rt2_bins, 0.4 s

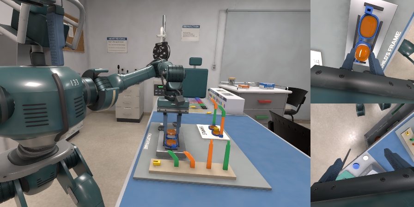R 378 -176 304, 0 0 -100, 0 100 0, 110. L 373 282 57, -1 1 -100, -87 -49 0, 35. Base. Camera 662 -257 300, -55 81 -23, 82 57 3

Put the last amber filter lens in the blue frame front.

0 128 128 128 128 128 128 0 128 129 124 128 128 128 182 128 128 128
